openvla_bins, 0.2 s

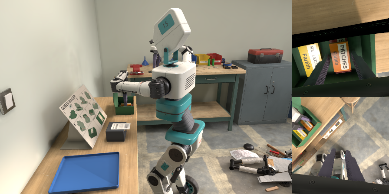R 84 -257 1735, -12 94 32, 77 -12 63, 28. L -169 59 1726, 3 93 36, -3 -35 93, 61. Base. Camera 698, -3 -93 -36

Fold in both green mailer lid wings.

128 128 128 128 128 128 56 128 105 119 128 129 128 121 128 128 128
